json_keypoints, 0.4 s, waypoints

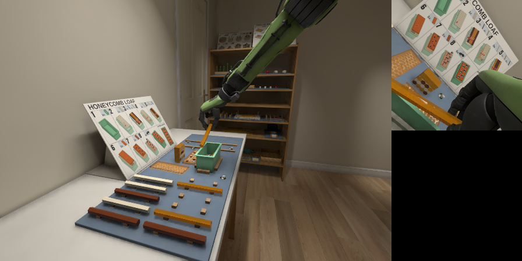R 74 -807 154, -13 -24 -96, 76 -65 6, 9, tips 15 34 125, 24 59 126, 6 58 125, -10 42 56. Base. Camera 422 -135 330, -38 -89 -25, -92 39 -1
{"arm": {"points": [90.3, -777.4, 269.6, 63.0, -797.3, 153.5, 85.2, -816.2, 155.2], "thumb": [14.9, 34.2, 124.6], "index": [23.8, 58.6, 125.8], "middle": [5.8, 58.3, 125.3], "ring": [-10.0, 42.4, 55.9]}, "base": [0.0, 0.0, 0.000]}

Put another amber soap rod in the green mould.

{"arm": {"points": [92.8, -772.6, 260.5, 67.1, -797.6, 145.6, 82.4, -810.4, 146.7], "thumb": [16.0, 48.0, 120.4], "index": [22.2, 51.3, 123.2], "middle": [6.1, 53.2, 123.1], "ring": [-9.9, 42.0, 56.6]}, "base": [-0.3, 0.0, 0.001]}
